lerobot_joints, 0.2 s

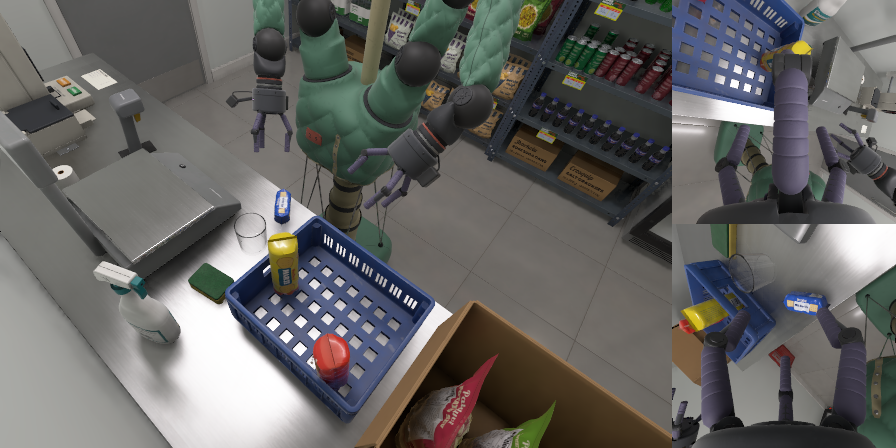R joints -21 -20 66 104 131 -8 85, 418 9 190, 43 35 -83, -24 -84 -48, 82. L joints 33 -27 48 96 38 39 -11, 464 345 305, 60 -34 -72, 57 -45 68, 102. Torso joints 353. Camera 898 579 832, -51 -35 -79, -64 76 8
{"right_j1.pos": -21.3, "right_j2.pos": -20.5, "right_j3.pos": 65.7, "right_j4.pos": 104.3, "right_j5.pos": 131.2, "right_j6.pos": -8.5, "right_j7.pos": 84.5, "right_grip.pos": 80, "left_j1.pos": 33.2, "left_j2.pos": -27.2, "left_j3.pos": 47.9, "left_j4.pos": 96.2, "left_j5.pos": 37.8, "left_j6.pos": 39.2, "left_j7.pos": -10.9, "left_grip.pos": 100, "t1.pos": 353.3}

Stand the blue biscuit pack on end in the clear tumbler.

{"right_j1.pos": -24.8, "right_j2.pos": -15.5, "right_j3.pos": 67.1, "right_j4.pos": 98.9, "right_j5.pos": 136.1, "right_j6.pos": -17.0, "right_j7.pos": 91.5, "right_grip.pos": 80, "left_j1.pos": 33.2, "left_j2.pos": -27.2, "left_j3.pos": 47.9, "left_j4.pos": 96.2, "left_j5.pos": 37.8, "left_j6.pos": 39.3, "left_j7.pos": -10.9, "left_grip.pos": 100, "t1.pos": 353.2}
